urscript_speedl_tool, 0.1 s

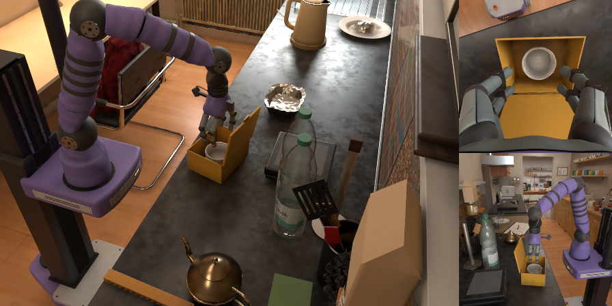R -16 803 1000, 1 100 0, 53 -1 85, 77, tips 19 -45 147, 18 47 147, -18 47 147, -18 -47 147. Camera 933, 2 66 75, 100 -3 0

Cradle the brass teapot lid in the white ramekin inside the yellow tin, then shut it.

speedl(in_tool([-0.033, -0.199, -0.116, -0.03, -0.12, 0.08]), a=5)
rq_move(130)
set_thumb([0.000, 0.000, 0.000])
set_index([0.000, -0.051, 0.000])
set_middle([0.000, -0.042, 0.000])
set_ring([0.000, 0.040, 0.000])
